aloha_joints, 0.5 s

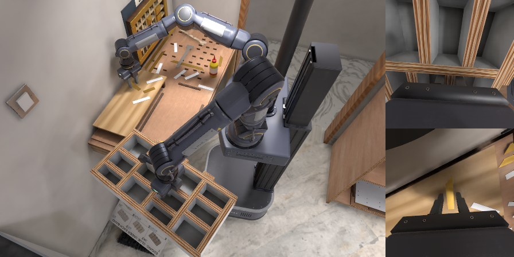R joints 3 73 31 48 -53 74 60, 649 -106 906, 0 0 -100, -51 -86 0, 31. L joints 19 4 -24 109 -16 54 -60, 296 471 1043, 0 0 -100, -43 -90 0, 18. Torso joints 583. Base. Camera 151 770 1879, 12 -55 -83, -98 -19 -2
[0.333, 0.072, -0.413, 1.899, -0.278, 0.951, -1.055, 0.16, 0.059, 1.282, 0.548, 0.846, -0.923, 1.283, 1.042, 0.28, 0.583, 0.000, 0.000, 0.000]

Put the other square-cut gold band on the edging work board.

[0.331, 0.053, -0.410, 1.900, -0.276, 0.955, -1.058, 0.00, -0.033, 1.183, 0.588, 1.051, -0.926, 1.287, 1.106, 0.28, 0.584, 0.000, 0.000, 0.000]
